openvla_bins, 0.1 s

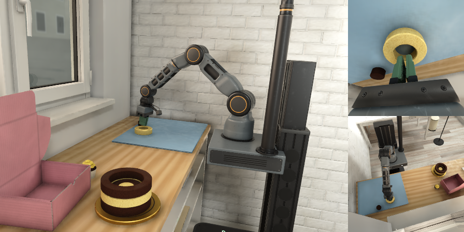R -174 38 1563, -19 94 29, -46 18 -87, 6. Base. Camera 475, 5 -97 -23

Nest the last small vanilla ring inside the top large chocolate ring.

128 134 129 128 128 128 22 128 128 128
